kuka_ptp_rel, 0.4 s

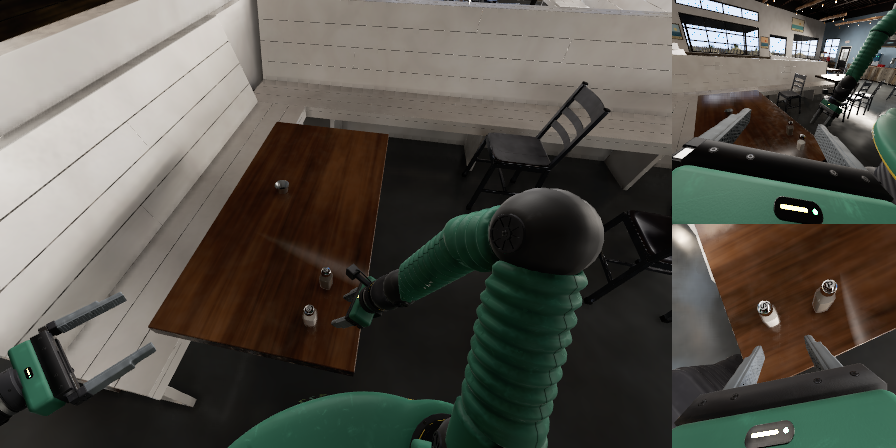R joints 28 29 26 141 106 11 18, 412 -117 119, 30 36 -88, 78 -63 0, 70. L joints 73 27 17 121 58 89 23, 386 291 356, 51 -84 -19, -86 -49 -15, 110. Torso joints 643. Base. Head -15 50. Camera 107 -18 866, 62 -16 -76, -25 -97 0

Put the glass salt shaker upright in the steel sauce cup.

R: PTP_REL {A1 -6.36, A2 3.67, A3 1.02, A4 -7.42, A5 -30.90, A6 -1.31, A7 27.94}
L: PTP_REL {A1 0.00, A2 0.18, A3 -0.03, A4 -0.16, A5 -0.05, A6 0.03, A7 0.02}
